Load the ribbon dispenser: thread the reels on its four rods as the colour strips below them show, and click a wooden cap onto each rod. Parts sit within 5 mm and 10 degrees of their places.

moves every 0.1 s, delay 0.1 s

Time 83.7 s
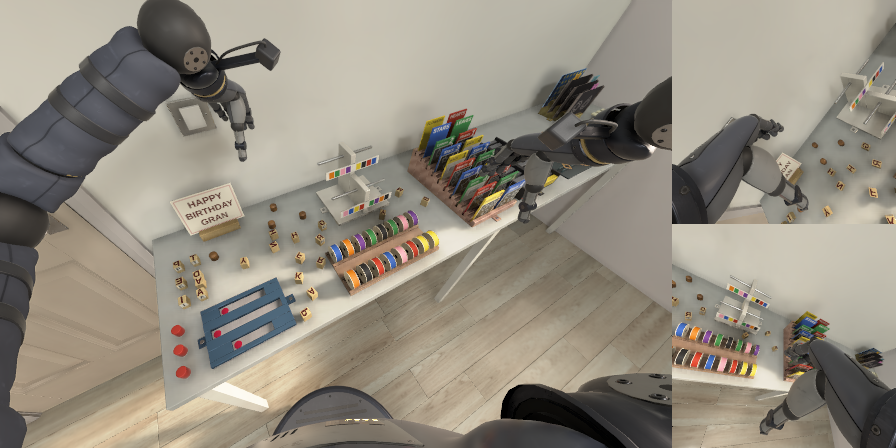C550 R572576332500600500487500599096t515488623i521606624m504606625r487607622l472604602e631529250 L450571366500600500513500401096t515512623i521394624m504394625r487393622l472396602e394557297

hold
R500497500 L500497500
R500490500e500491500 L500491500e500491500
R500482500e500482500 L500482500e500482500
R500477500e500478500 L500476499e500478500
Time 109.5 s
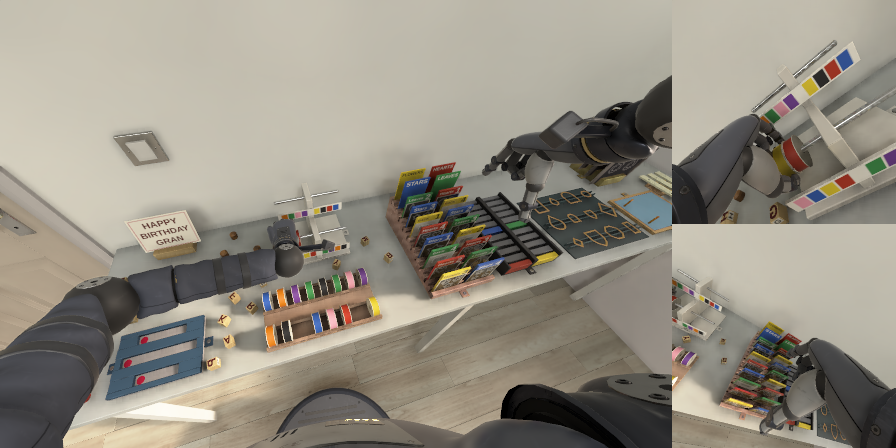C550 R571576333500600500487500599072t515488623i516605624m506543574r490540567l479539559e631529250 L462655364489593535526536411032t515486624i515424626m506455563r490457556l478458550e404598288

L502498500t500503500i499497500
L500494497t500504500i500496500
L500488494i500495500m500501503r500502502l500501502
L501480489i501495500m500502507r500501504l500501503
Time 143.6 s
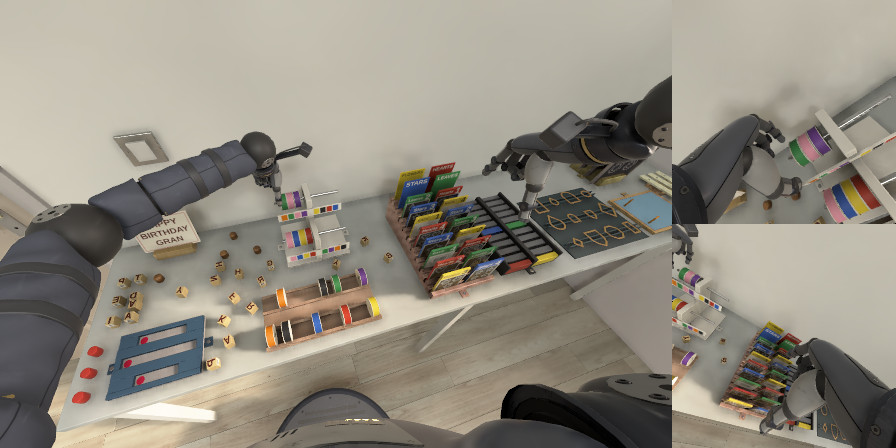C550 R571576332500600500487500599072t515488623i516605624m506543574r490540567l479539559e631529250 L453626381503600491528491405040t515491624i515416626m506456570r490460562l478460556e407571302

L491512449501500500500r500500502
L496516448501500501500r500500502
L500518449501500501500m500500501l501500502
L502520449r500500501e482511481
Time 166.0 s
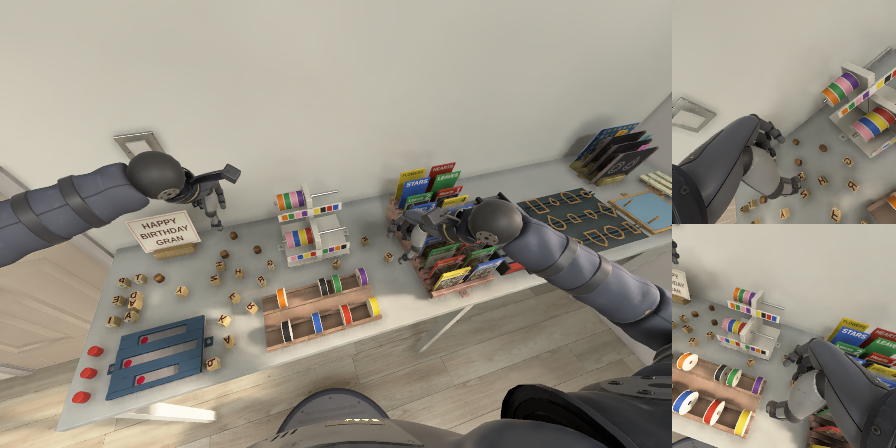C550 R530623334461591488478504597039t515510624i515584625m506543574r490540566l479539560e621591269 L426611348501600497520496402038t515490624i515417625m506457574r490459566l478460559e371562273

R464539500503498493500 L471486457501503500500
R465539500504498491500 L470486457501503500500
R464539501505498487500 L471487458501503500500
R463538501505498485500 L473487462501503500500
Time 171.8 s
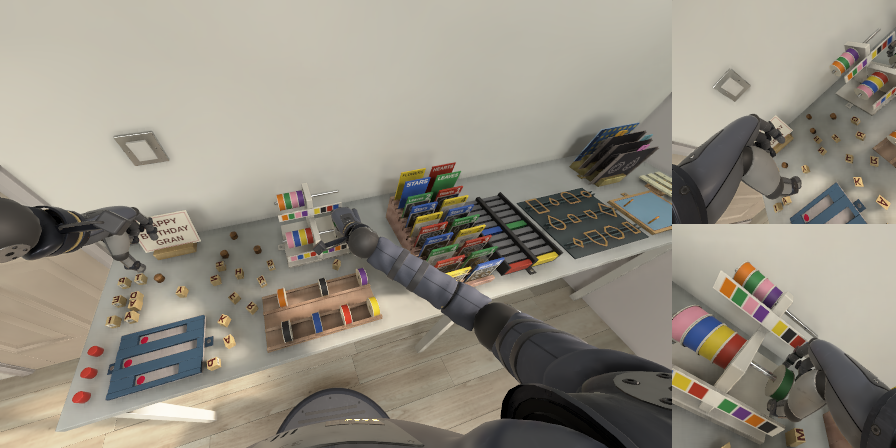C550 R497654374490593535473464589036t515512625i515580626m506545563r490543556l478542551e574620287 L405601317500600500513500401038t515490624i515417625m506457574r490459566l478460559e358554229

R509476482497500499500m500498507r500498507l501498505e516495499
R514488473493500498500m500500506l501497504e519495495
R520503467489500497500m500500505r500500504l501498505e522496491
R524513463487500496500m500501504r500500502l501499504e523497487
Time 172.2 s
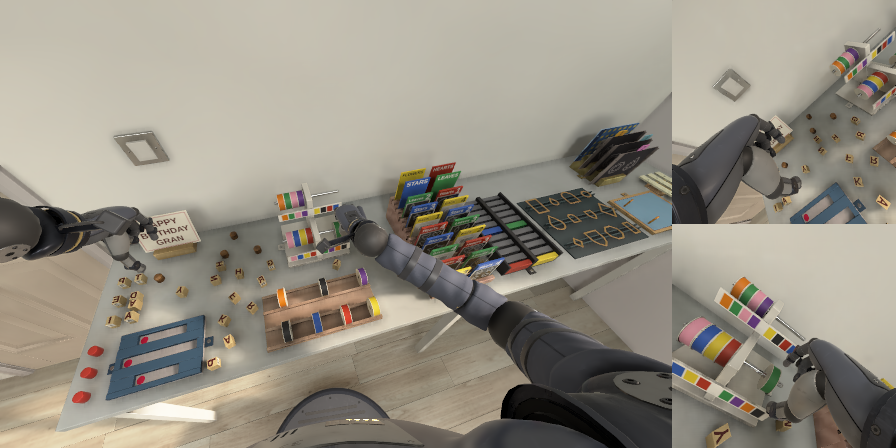C550 R502646366491595530473469591039t515509625i515584626m506543570r490541562l478540555e581618286 L405601317500600500513500401038t515490624i515417625m506457574r490459566l478460559e358554229

R525519462486500496500r500500502e523496486
R523521463486500496500r500500502e521496487
R520521467487500496500r500500502e517496488
R515517476490500497500
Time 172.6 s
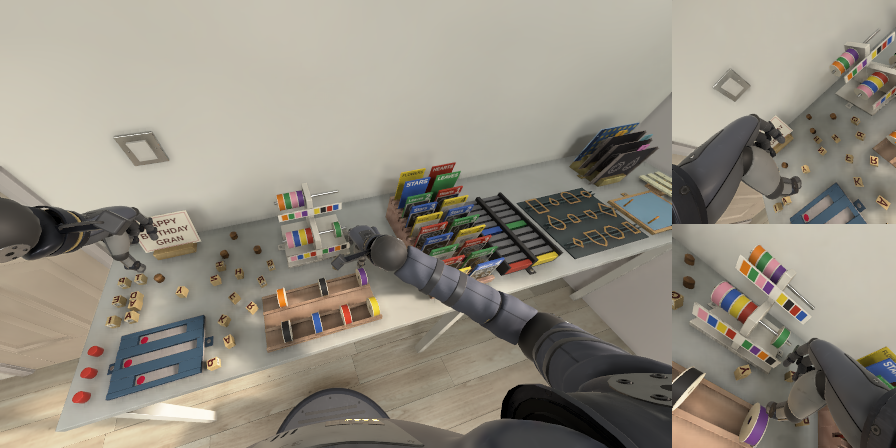C550 R512654348497599510472489595040t515509625i515584626m506544574r490541565l479539559e591616280 L405601317500600500513500401038t515490624i515417625m506457574r490459566l478460559e358554229

R510511485494500498500r500499501
R504505493497500499500
hold
hold
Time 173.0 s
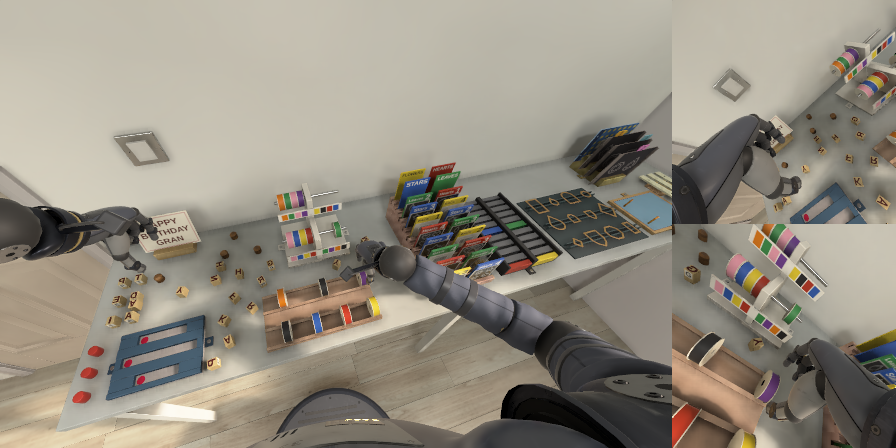C550 R517659340500600500472500596040t515509625i515584626m506544574r490540566l479539559e595616277 L405601317500600500513500401038t515490624i515417625m506457574r490459566l478460559e358554229

hold
R500500500
R500502500
R499507499
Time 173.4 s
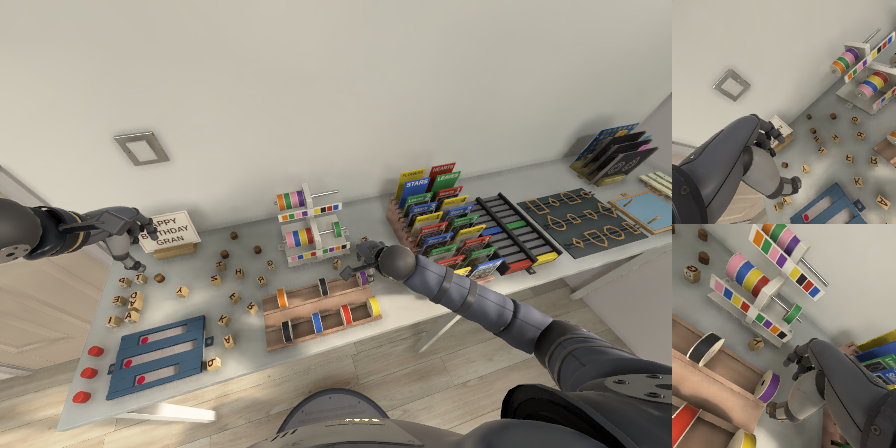C550 R517659340500600500472500596040t515509625i515584626m506544574r490540566l479539559e595616277 L405601317500600500513500401038t515490624i515417625m506457574r490459566l478460559e358554229

R497513499
R497518500
R499518500
R499514499
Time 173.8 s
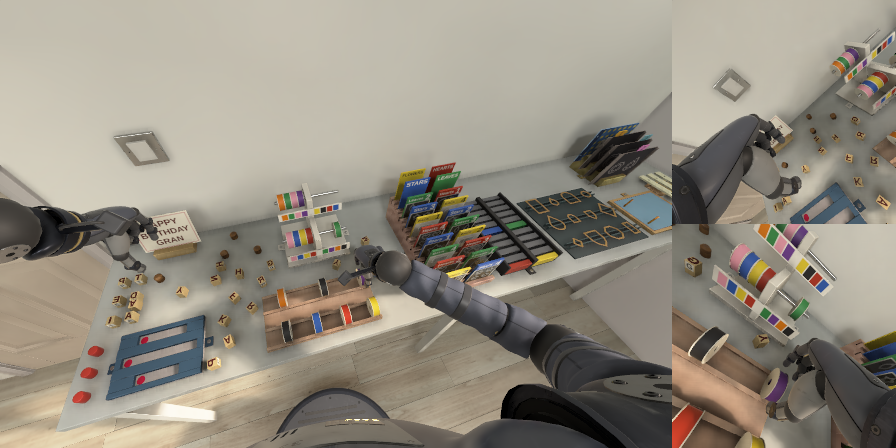C550 R516666340500600500472500596040t515509625i515584626m506544574r490540566l479539559e593617276 L405601317500600500513500401038t515490624i515417625m506457574r490459566l478460559e358554229

R500509500t500507500i500493500
Rt500511500i500489500
R500501500t500511500
Rt500500499i500500499
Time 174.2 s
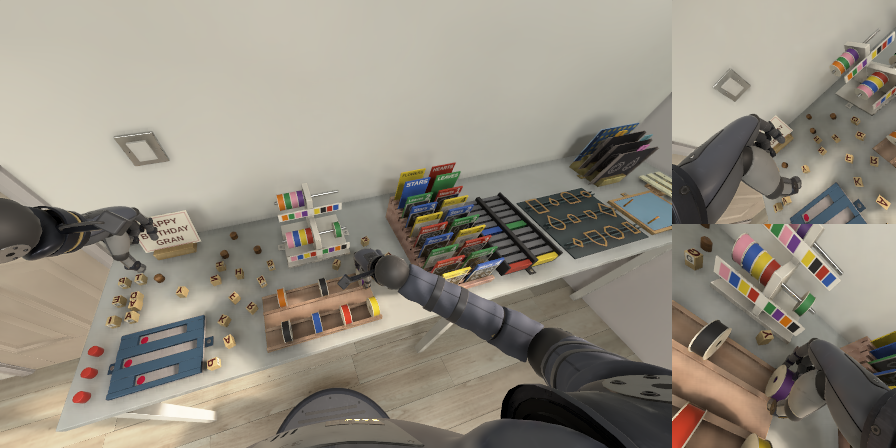C550 R516669340500600500472500596032t515514625i515578626m506544574r490540566l479539559e593618275 L405601317500600500513500401038t515490624i515417625m506457574r490459566l478460559e358554229

Rt501505499i501495499m500500499r500500498l500501499
Rt501512498i501488498m500500497r500500497l500500497
R500497500t501516498i502485498l501500497
R500491500t501519497i502483497m500500497r500500497l501501497
R501481501i502482497m500500497r500500497l501501497
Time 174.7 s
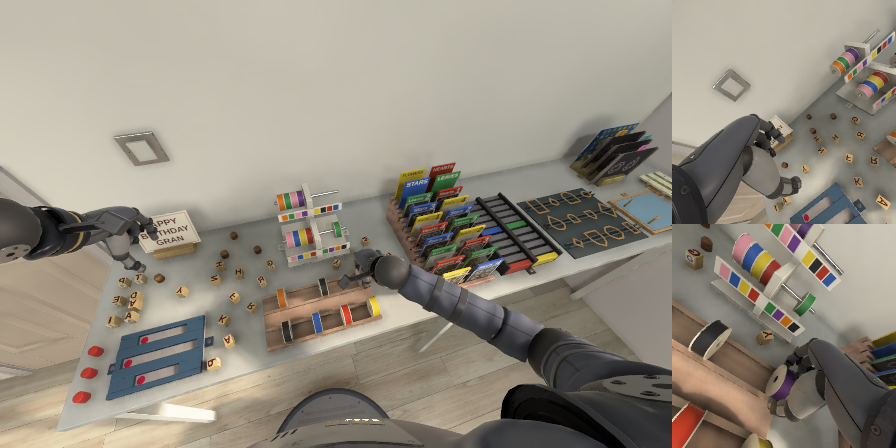C550 R516668340500600500472500596030t515515624i515576625m506544571r490540563l479539557e593618275 L405601317500600500513500401038t515490624i515417625m506457574r490459566l478460559e358554229

R501470502m500500497
R501468508502500501500m500500497r500500497l500500498
R502476519505500501500
R503487530507500502500m500500497r500501497l500500498e501494511
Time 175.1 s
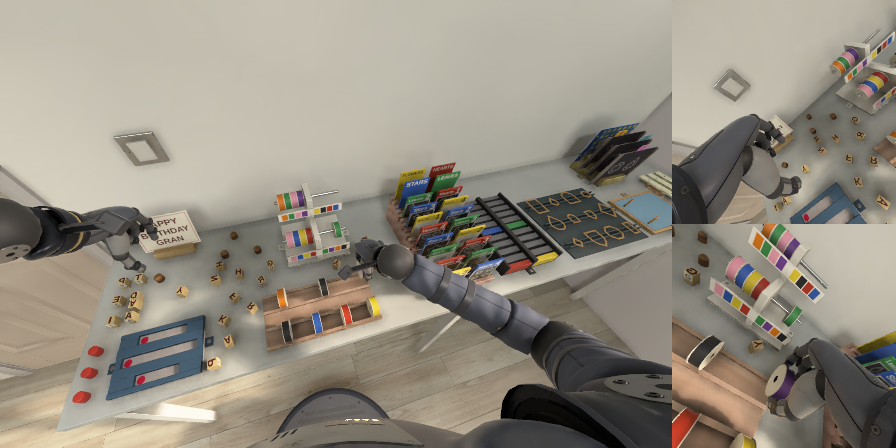C550 R516657342499600501472498596030t515515624i516576625m506544568r490540560l479540554e594616278 L405601317500600500513500401038t515490624i515417625m506457574r490459566l478460559e358554229

R503496539510500503500e499496510
R502501544512500503500m500500497r500501498l500501498e494499508
R498503545512500504500
R492503543512500504500
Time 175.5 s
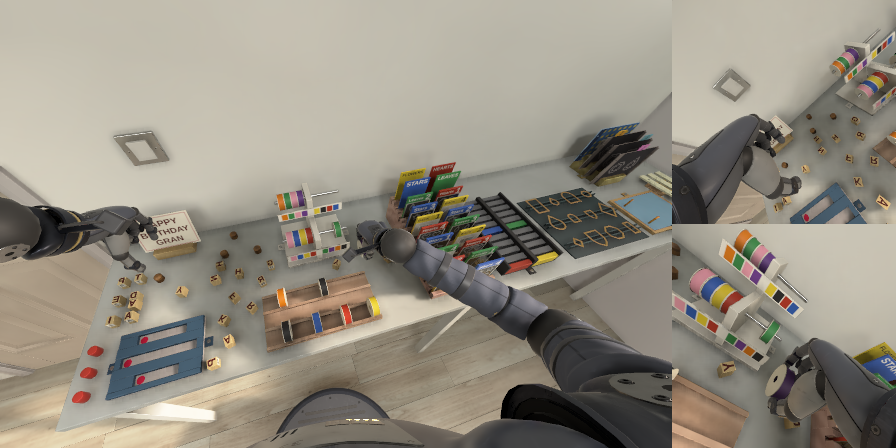C550 R517654361495598517472482594030t515515624i516576625m506544564r490541557l478540552e591615283 L405601317500600500513500401038t515490624i515417625m506457574r490459566l478460559e358554229

R487503538513500504500m500501499r500501499l500501499
R484501529511500503500
R486501517507500502500
R491501507504500501500r500502499
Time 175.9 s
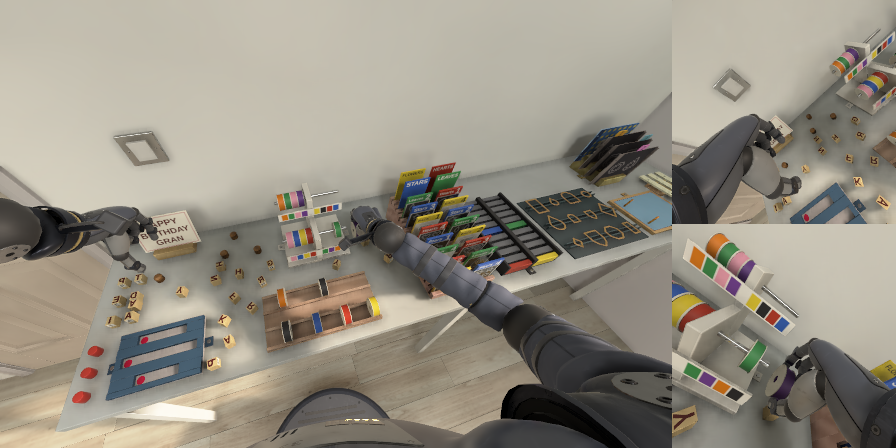C550 R512655376490594532473467590030t515515624i516576625m506545563r490542557l478542551e584617285 L405601317500600500513500401038t515490624i515417625m506457574r490459566l478460559e358554229

R496501502
hold
hold
R496500499
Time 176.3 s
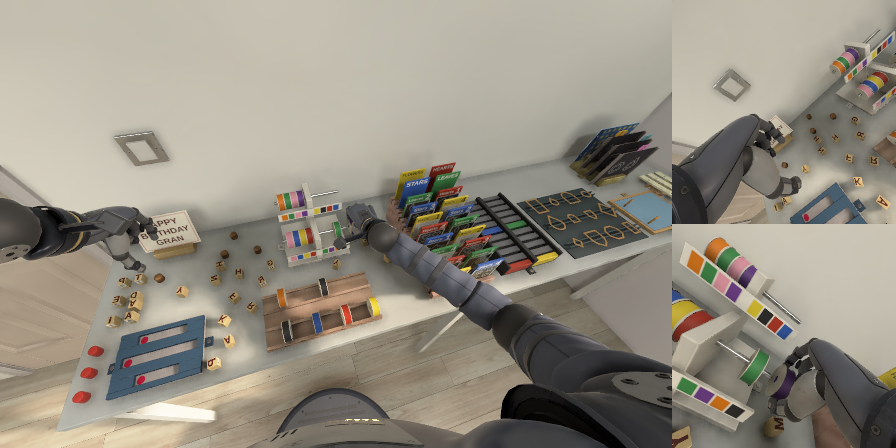C550 R509655378490593535473464589031t515515624i516576625m506545563r490543556l478542551e581618286 L405601317500600500513500401038t515490624i515417625m506457574r490459566l478460559e358554229

R492500498
R490501497
R489501496
R485500495
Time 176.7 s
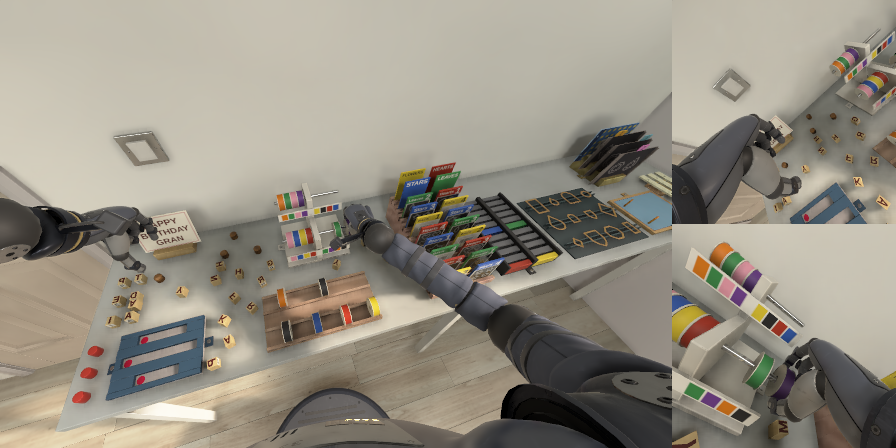C550 R507655377490593535473464589031t515515624i516576625m506545563r490543556l478542550e579619285 L405601317500600500513500401038t515490624i515417625m506457574r490459566l478460559e358554229

R481499494t501514499i501487498
R482500495t500505500i500495500e488503502
R486500496t500499500i500501500e491502502
R493499498t500498500i500502500e495501501
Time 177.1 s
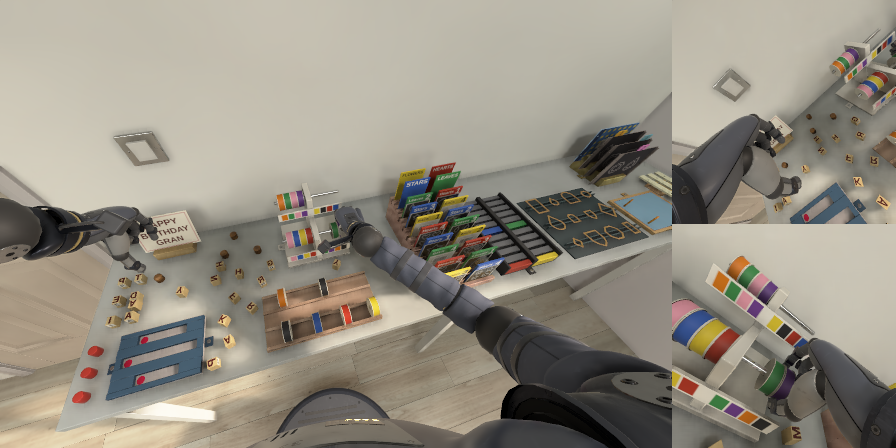C550 R499656375490593535473464589032t515514624i515577626m506545563r490543556l478542550e573621286 L405601317500600500513500401038t515490624i515417625m506457574r490459566l478460559e358554229

R498499498t500497500i500503500e499500500
R501493497t500496500i500504500e503499500
R501485494i500505500m500499503r500498502l500499502e505498500
R499476487499500500500i500504500m500499507r500499504l500499503e506498501
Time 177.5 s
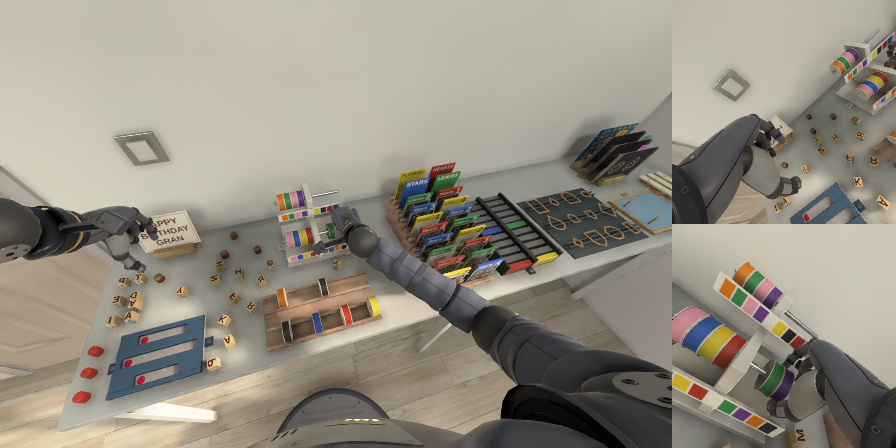C550 R497654374490593535473464589036t515511624i515580626m506545563r490543556l478542550e573621286 L405601317500600500513500401038t515490624i515417625m506457574r490459566l478460559e358554229

R494472480498500500500m500498507r500498507l501498506e504498501
R483479472496500499500m500500506l500500504
R473489465493500497500m500500505l500500502
R467498461491500497500r500500502l500500502
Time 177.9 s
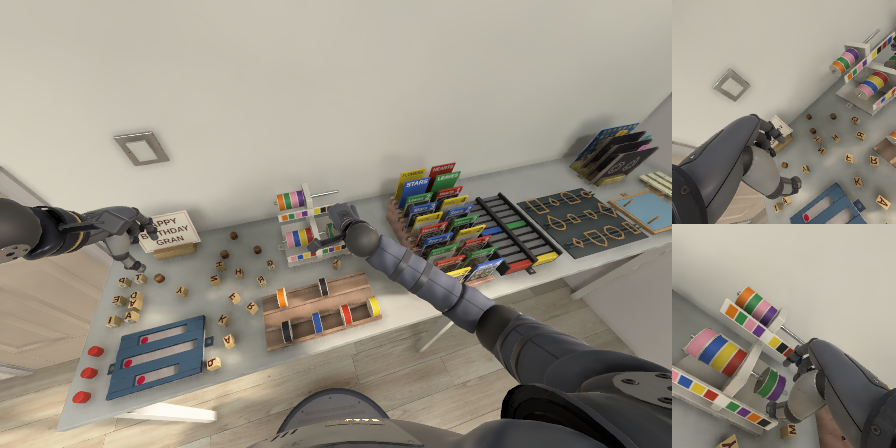C550 R492644363491595531473468591039t515509624i515584626m506543571r490541562l478540556e571622286 L405601317500600500513500401038t515490624i515417625m506457574r490459566l478460559e358554229

R465503461491500497500r500500502
R465508461491500497500
R466512462491500498500r500500502l500500502e470507494
R467517462491500498500e471506493
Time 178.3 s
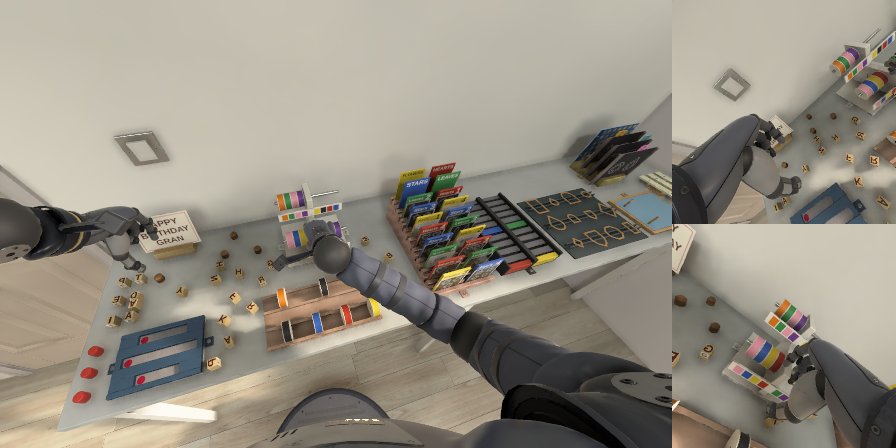C550 R477646345495598517472482594040t515509624i515584626m506543574r490541564l478540558e558626283 L405601317500600500513500401038t515490624i515417625m506457574r490459566l478460559e358554229

R468520464491500497500r500499501
R470521466492500497500l501499501
R473521469493500498500
R480517477494500499500
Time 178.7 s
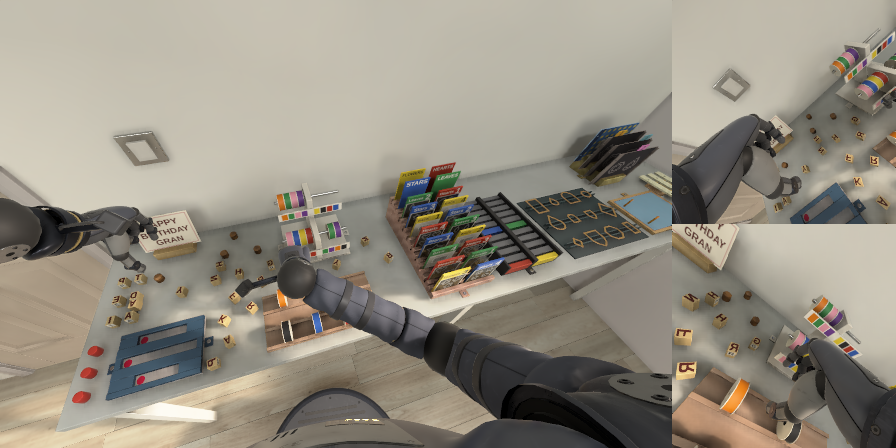C550 R465654331499600506472494596040t515509624i515584626m506543574r490540566l478540559e548628279 L405601317500600500513500401038t515490624i515417625m506457574r490459566l478460559e358554229

R488511486496500499500
R495505493
R499502498
hold
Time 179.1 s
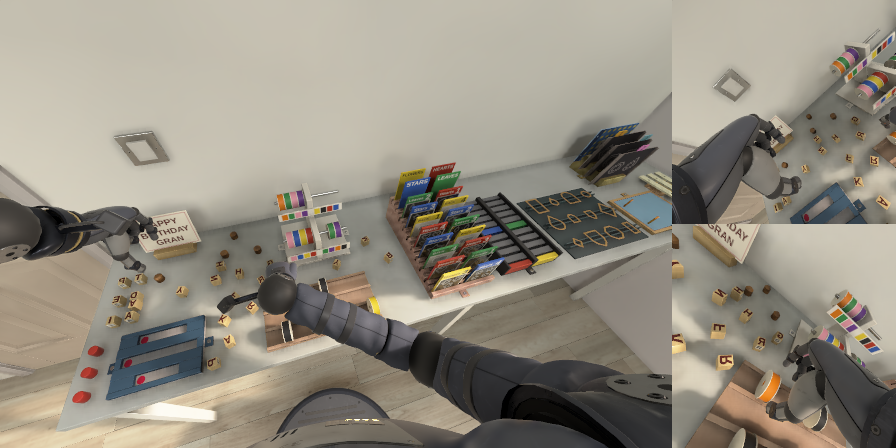C550 R459659323500600500472500596040t515509624i515584626m506543574r490540566l479539560e542628276 L405601317500600500513500401038t515490624i515417625m506457574r490459566l478460559e358554229

hold
R500504500
R499509501
R499516501
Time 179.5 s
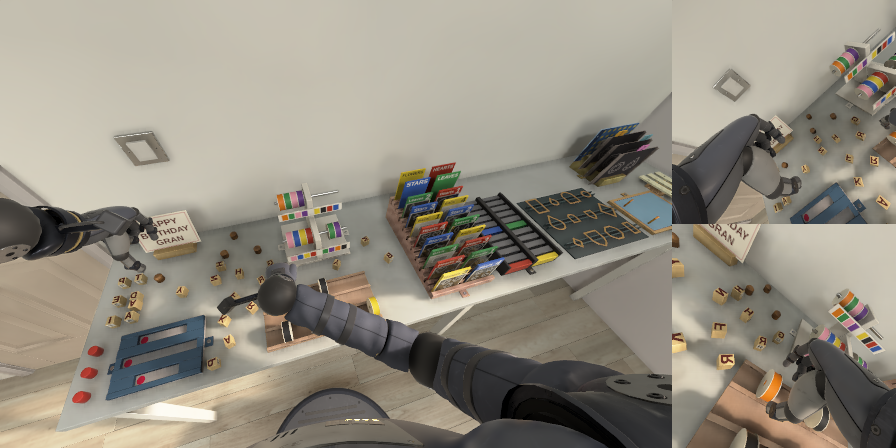C550 R459661323500600500472500596040t515509624i515584626m506543574r490540566l479539560e542629276 L405601317500600500513500401038t515490624i515417625m506457574r490459566l478460559e358554229

R499519501
R499516500
R499511500t500504500i500497500
R500507500t500512500i500489500
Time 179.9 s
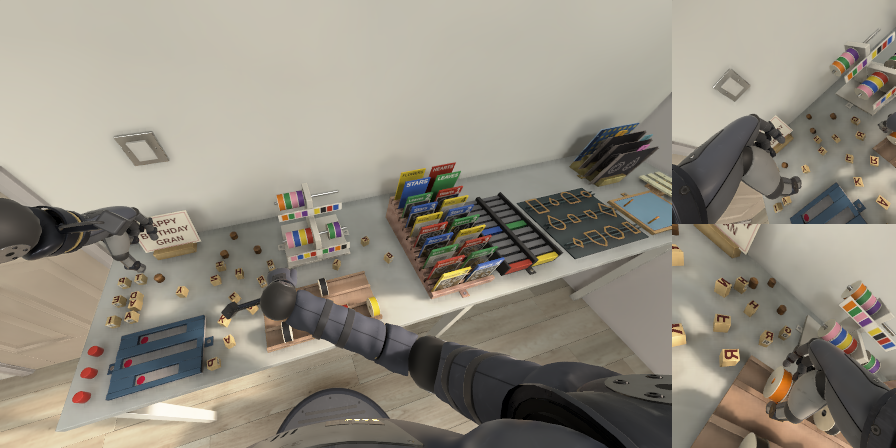C550 R458668323500600500472500596040t515509624i515584626m506543574r490540566l479539560e542629274 L405601317500600500513500401038t515490624i515417625m506457574r490459566l478460559e358554229

hold
Rt500502500i500498500
Rt500507499i500495499m500500498r500500498l500500498
Rt501513498i501488498m500500497r500500497
R500499500t501516497i502485497m500500497l501500497
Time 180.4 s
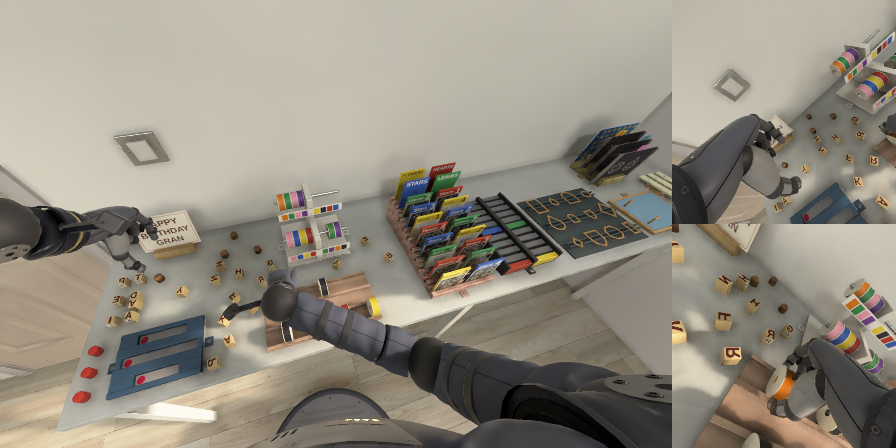C550 R458669323500600500472500596031t515515624i515578626m506543573r490540565l479539559e542629274 L405601317500600500513500401038t515490624i515417625m506457574r490459566l478460559e358554229

R500493500t501519497i502482497m500500497r500500497
R500485500m500500497r500500497l501501497e501498506
R502472498m500500497
R506465495m500500497r500500497l500500498
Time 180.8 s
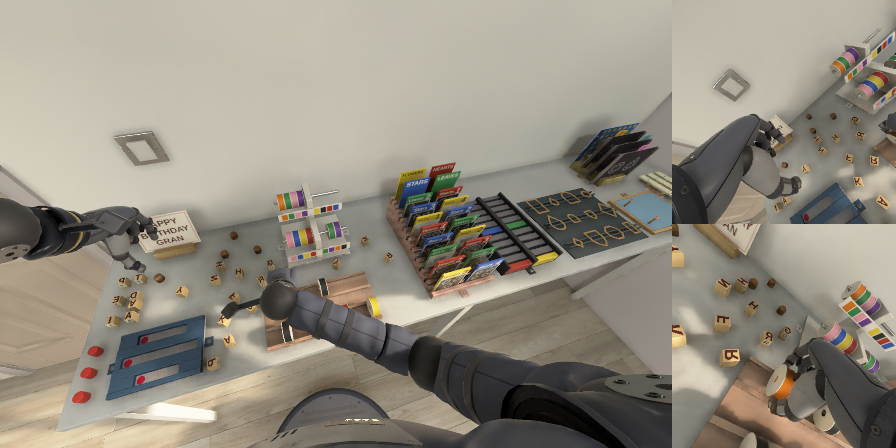C550 R458666323500600500472500596030t515516624i515577625m506543569r491540562l479539556e542629275 L405601317500600500513500401038t515490624i515417625m506457574r490459566l478460559e358554229

R515472487501500501500m500500497l500500498
R525484480503500501500m500500497r499500497l500500498
R537493482504500501500
R547499490505500501500m500501498r500501498l500501498e550503489
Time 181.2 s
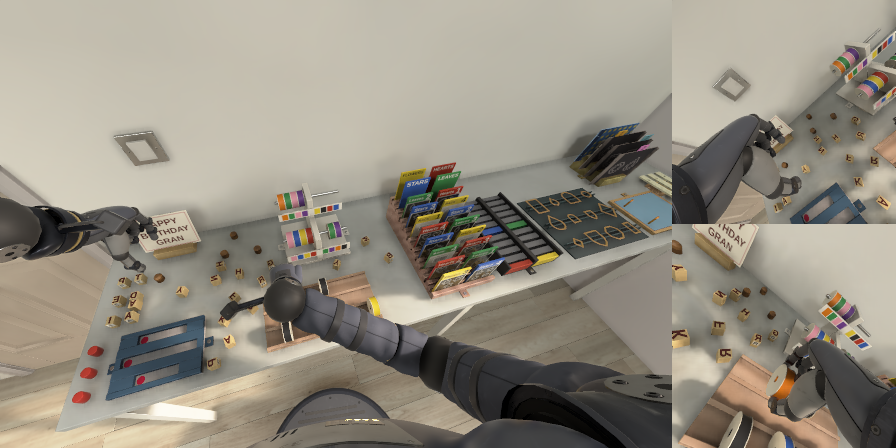C550 R465654318499600503472497596030t515516624i515577625m506544566r491540559l479540553e548630273 L405601317500600500513500401038t515490624i515417625m506457574r490459566l478460559e359554229

R549502504506500501500e554497494
R547502516505500501500
R544502525505500501500m500501499r499501499l500501499
R541501530505500501500
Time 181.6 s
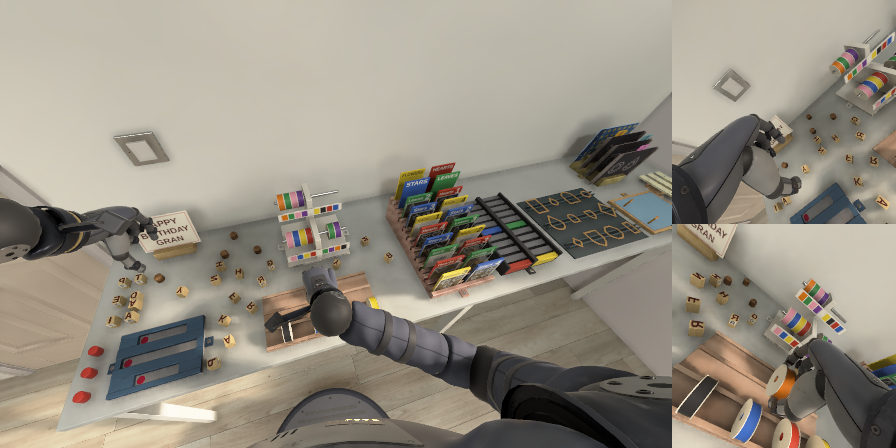C550 R485654320497599511472489595030t515516624i515577625m506544564r491541557l479541551e569630270 L405601317500600500513500401038t515490624i515417625m506457574r490459566l478460559e358554229

R538501533504500502500
R537502536504500502500r500502500e535483507
R535502538505500501500e531482509
R532501540505500501500
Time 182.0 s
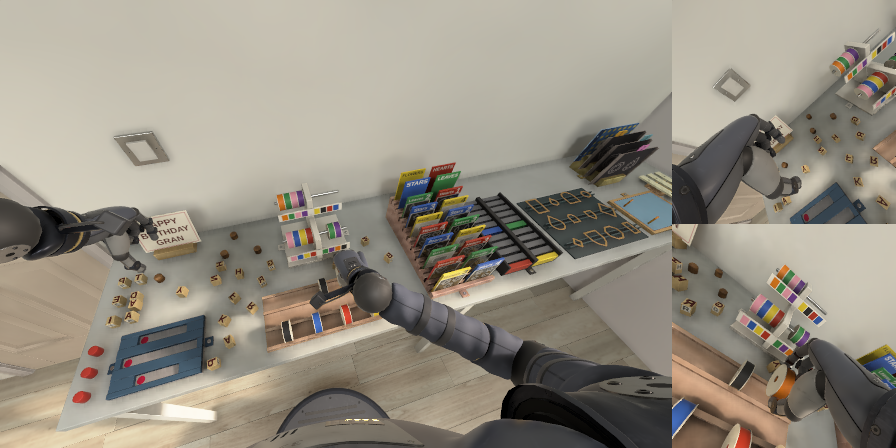C550 R503654334494598518472482594030t515516624i515577625m506545563r490542556l478541551e587623272 L405601317500600500513500401038t515490624i515417625m506457574r490459566l478460559e358554229

R528501542505500501500
R523501544506500502500
R514501547506500502500
R505501548506500502500
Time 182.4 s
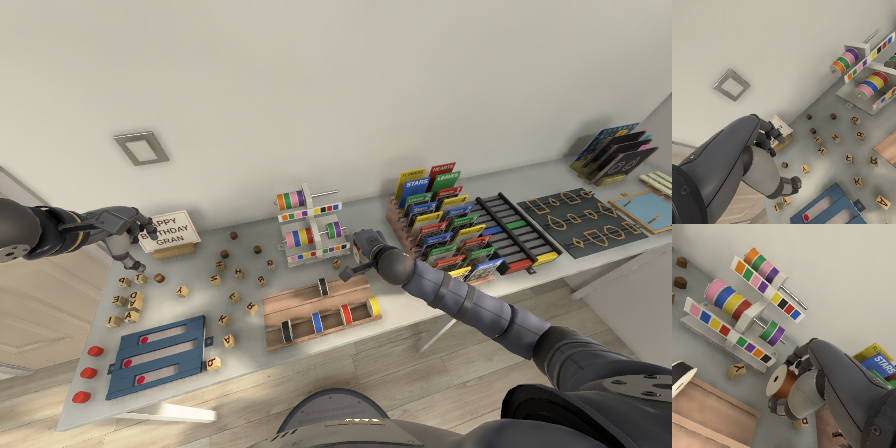C550 R515655353492596525473473592030t515516624i515577625m506545563r490543556l478541551e594617276 L405601317500600500513500401038t515490624i515417625m506457574r490459566l478460559e358554229

R493501545506500501500e481499521
R484501540505500501500e475501522
R482500528504500501500e477503516
R486500515
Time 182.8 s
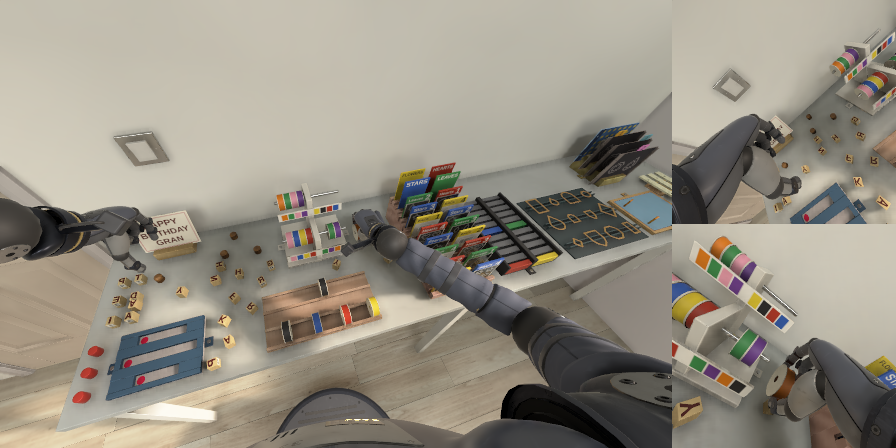C550 R513655374490594533473466590030t515516624i515577625m506545563r490543556l478541551e587616284 L405601317500600500513500401038t515490624i515417625m506457574r490459566l478460559e358554229

R492499505
hold
hold
hold
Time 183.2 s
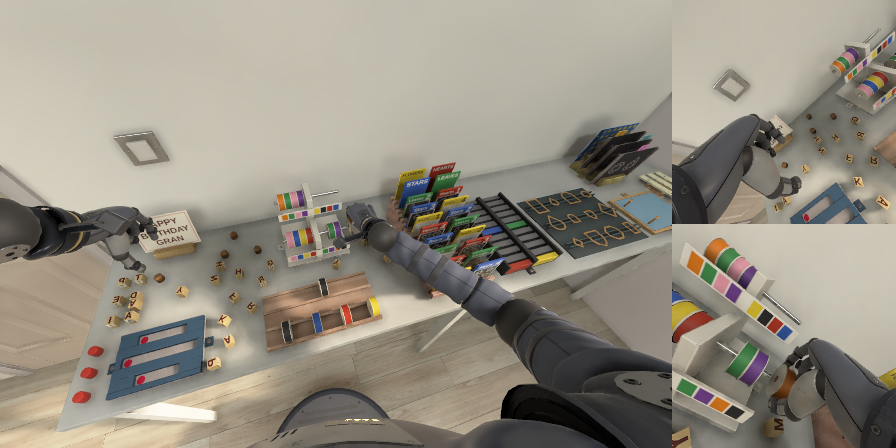C550 R509655378490593535473464589030t515516624i515577625m506545563r490543556l478541551e583617287 L405601317500600500513500401038t515490624i515417625m506457574r490459566l478460559e358554229

R497502498
R493502497
R491501497
R489500496
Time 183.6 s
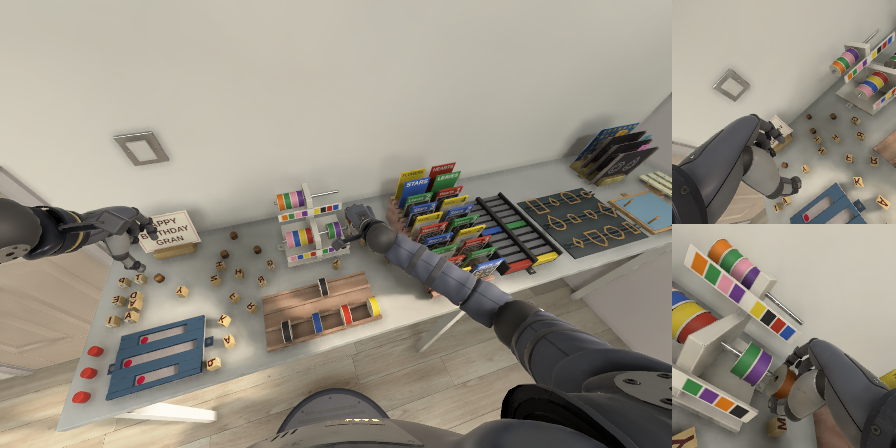C550 R508656377490593535473464589030t515516624i515577625m506545563r490543556l478541551e582617287 L405601317500600500513500401038t515490624i515417625m506457574r490459566l478460559e358554229

R484500495
R480500494t501514498i501486498
R482500495t500505500i500495500
R486500496t500499500i500501500
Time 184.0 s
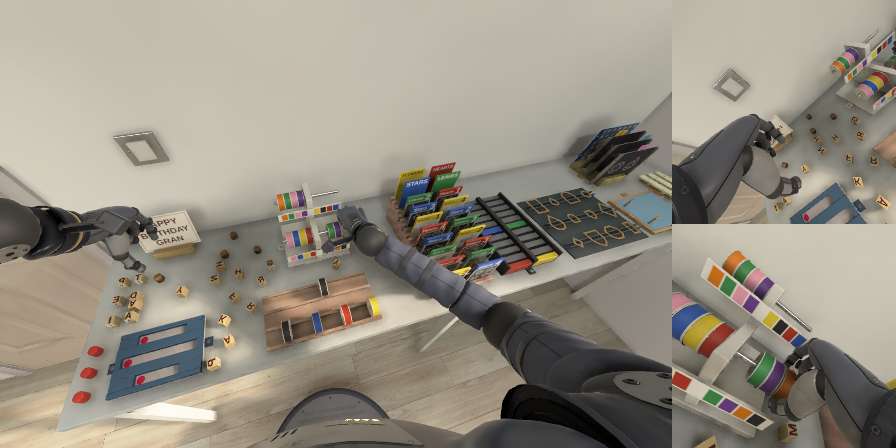C550 R501656375490593535473464589030t515516624i515577626m506545563r490543556l478541551e577619287 L405601317500600500513500401038t515490624i515417625m506457574r490459566l478460559e358554229

R492500497t500498500i500502500
R498499498t500497500i500503500
R501494498t500496500i500504500
R502488495t500496500m500499503r500499502l500499501
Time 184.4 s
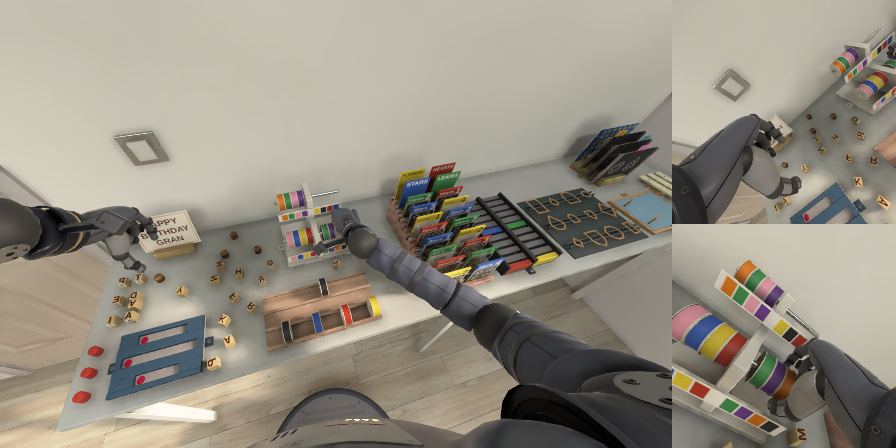C550 R497656374490593535473464589034t515514624i515580626m506545563r490543556l478541551e574620287 L405601317500600500513500401038t515490624i515417625m506457574r490459566l478460559e358554229

R502480490t500497500i500503500m500499506r500497504l500499503
R502476484499500500500r500498506l501497504e511495501
R500484475495500499500m500500506r500499504l501499506
R498496467492500498500m500500505l500500504
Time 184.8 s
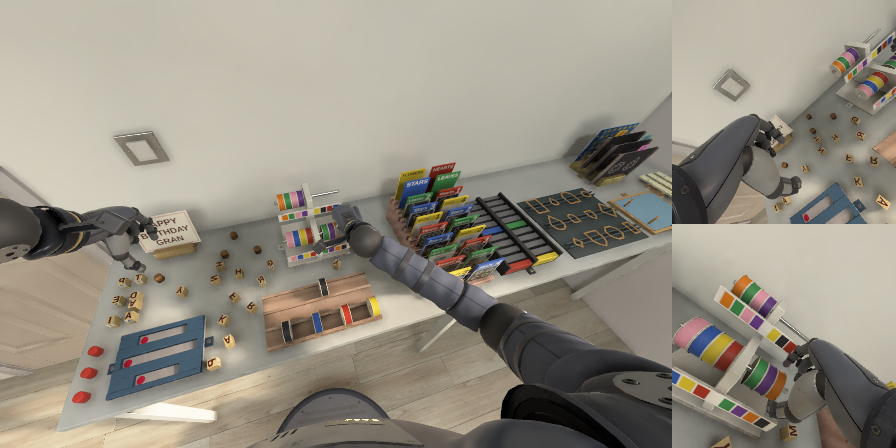C550 R498648370490593534473464589039t515510624i515584626m506544568r490540560l478540553e577619287 L405601317500600500513500401038t515490624i515417625m506457574r490459566l478460559e358554229

R494506462490500497500m500499505r500500502l500500503
R490512459489500496500r500500502l500500502
R487515459488500496500r500500502
R486517460488500497500r500500502l501500502e489508494
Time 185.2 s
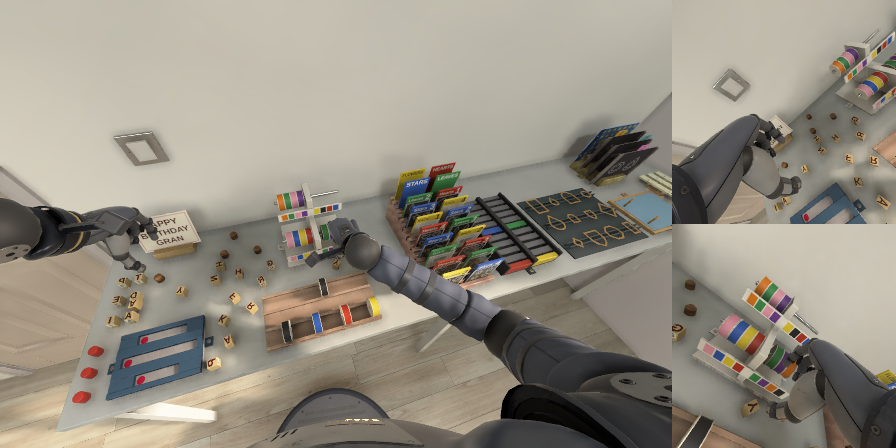C550 R496649353494598521472478594039t515509624i515584626m506543574r490540563l478539558e577622283 L405601317500600500513500401038t515490624i515417625m506457574r490459566l478460559e358554229

R485517463489499497500r500500502
R486517468490499497500
R489513477492500498500
R493508486495500498500
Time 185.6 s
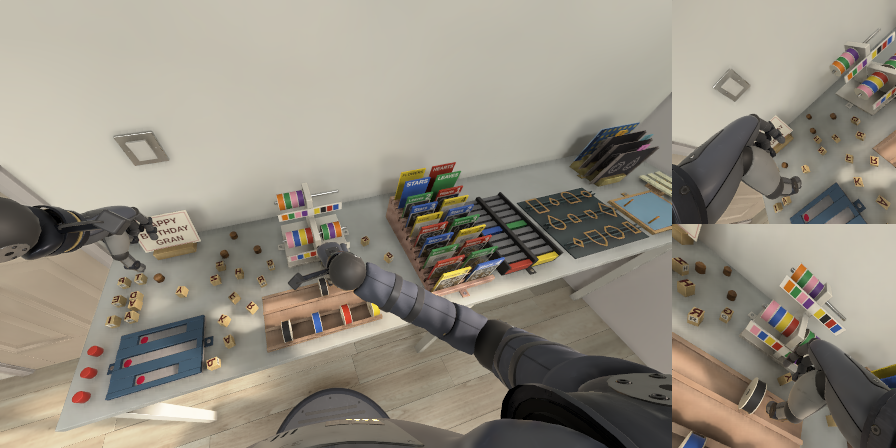C550 R490657336498600504471495596039t515509624i515584626m506543574r490541566l479539560e572625280 L405601317500600500513500401038t515490624i515417625m506457574r490459566l478460559e358554229

R497504494
hold
hold
hold
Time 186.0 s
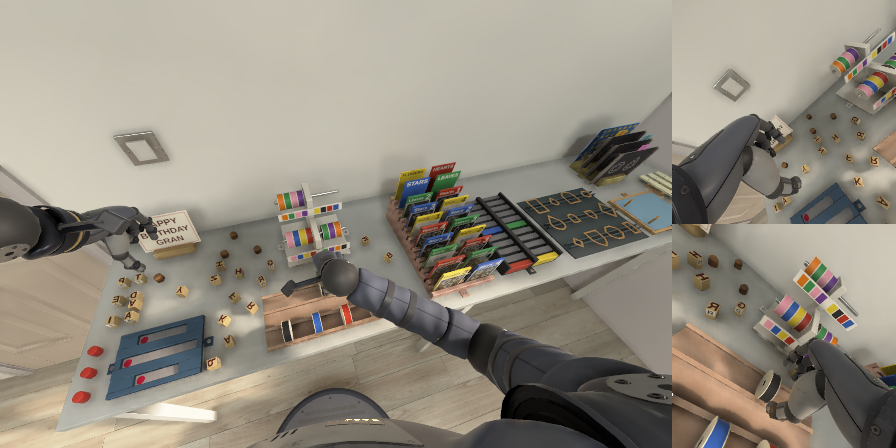C550 R488659332500600500471500596039t515509624i515584626m506543574r490541566l479539560e569626279 L405601317500600500513500401038t515490624i515417625m506457574r490459566l478460559e358554229

R500504500
R499510499
R498516499
R498518500
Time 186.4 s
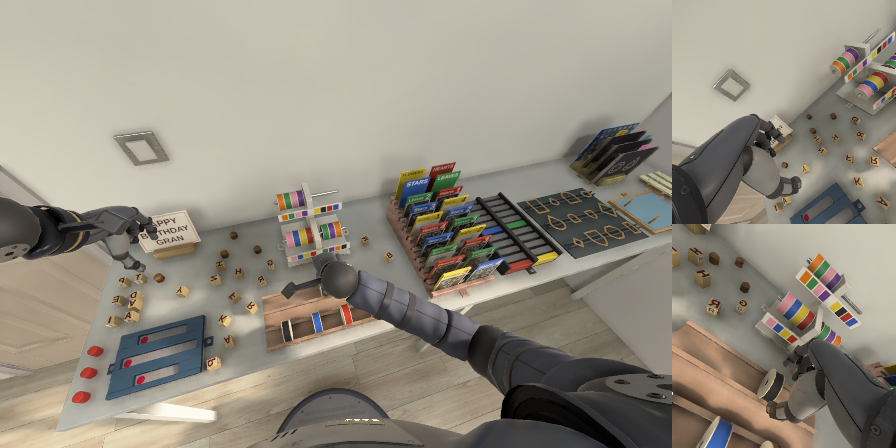C550 R488662332500600500471500596039t515509624i515584626m506543574r490541566l479539560e569626278 L405601317500600500513500401038t515490624i515417625m506457574r490459566l478460559e358554229

R499516500
R500512500t500504500i500497500
R501506500t500512500i500489500
R501503500
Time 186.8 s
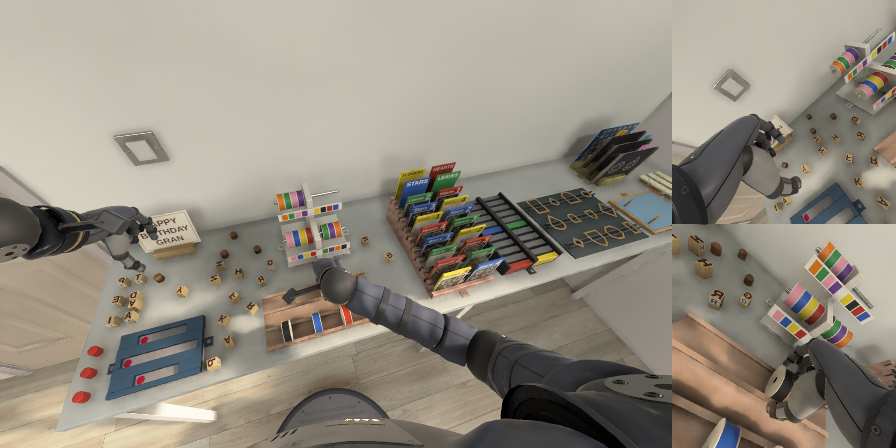C550 R487668332500600500471500596037t515511624i515583626m506543574r490541566l479539560e569627276 L405601317500600500513500401038t515490624i515417625m506457574r490459566l478460559e358554229

Rt500502500i500499500
Rt500506499i501496499m500500498r500500499l500500498
Rt501513498i502489498m500500497r500500497l500500497
R500499500t501516497i502485497m500500497
R500493500m500500497r500500497l501500497
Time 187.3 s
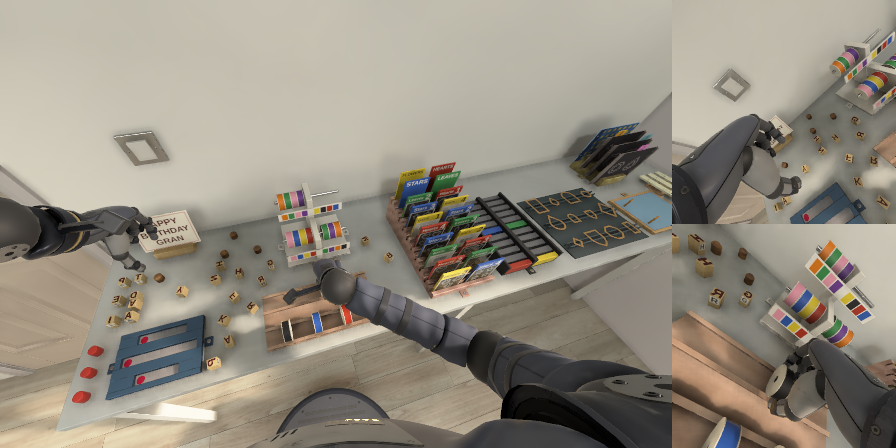C550 R487669332500600500471500596030t515515624i515578625m506543572r490541565l479539558e569627276 L405601317500600500513500401038t515490624i515417625m506457574r490459566l478460559e358554229

R500485500t501519497i501482497m500500497r500500497
R501472500t501518497m500500497l501501498e501495509
R503461499m500500497r500500497l500500498e503494511
R510462497502500501500e508495506
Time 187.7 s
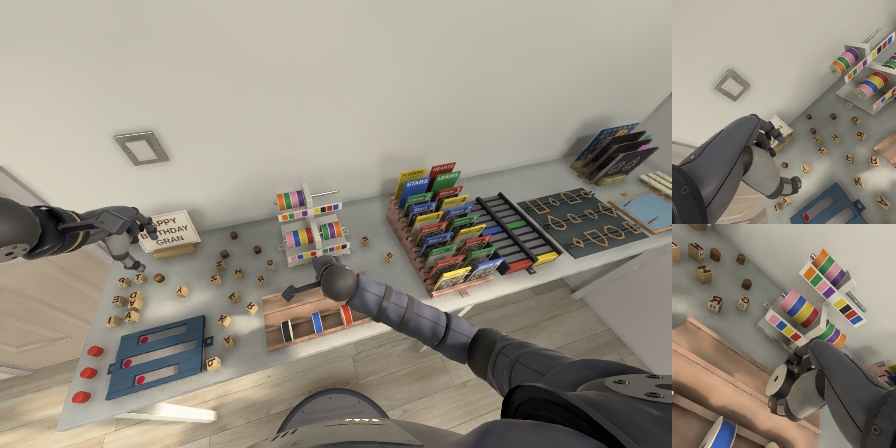C550 R488662332500600500471500596029t515516624i515577625m506543569r490540561l479539555e569626278 L405601317500600500513500401038t515490624i515417625m506457574r490459566l478460559e358554229

R517470496504500501500m500500497r500501497l500500498e516495501
R523479507505500501500
R527487522507500502500m500500497r500501498l500501498
R527494534508500503500
